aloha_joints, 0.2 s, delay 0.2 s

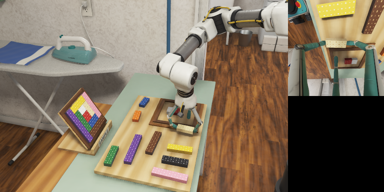R joints 68 53 -90 112 -115 94 -75, 380 -256 72, -7 -28 -96, 73 -66 14, 72, tips 0 -45 199, 38 24 199, -32 19 199. Torso joints 415. Base. Camera 421 666 801, 12 -83 -54, -99 -12 -4
[1.182, 0.922, -1.579, 1.947, -2.004, 1.645, -1.317, 0.41, 0.000, -0.045, 0.199, 0.038, 0.024, 0.199, -0.032, 0.019, 0.199, 0.415, 0.000, 0.000, 0.000]

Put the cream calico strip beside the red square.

[1.210, 1.129, -1.564, 1.887, -1.990, 1.559, -1.601, 0.33, 0.000, -0.040, 0.198, 0.033, 0.018, 0.198, -0.033, 0.019, 0.198, 0.415, 0.000, 0.000, 0.000]
